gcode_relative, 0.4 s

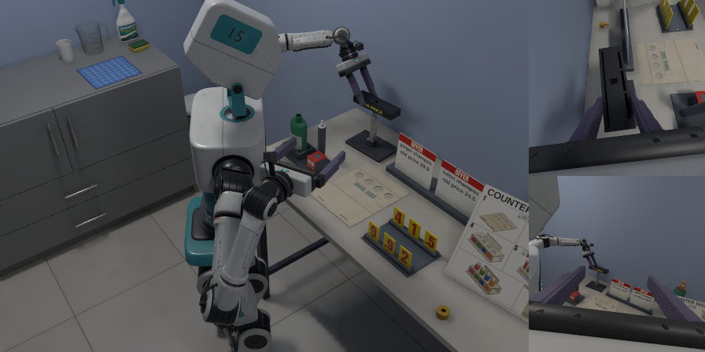R 270 -250 481, 59 81 -7, 81 -58 4, 128. L 555 429 199, 36 -48 -80, -80 -59 -1, 53. Base. Camera 115 -1384 1323, 1 78 -63, 100 -5 -4

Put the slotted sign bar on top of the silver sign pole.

T2 G91 G1 X-2.2 Y-4.1 Z-5.8 A0.0 B0.0 C0.0 S43.5
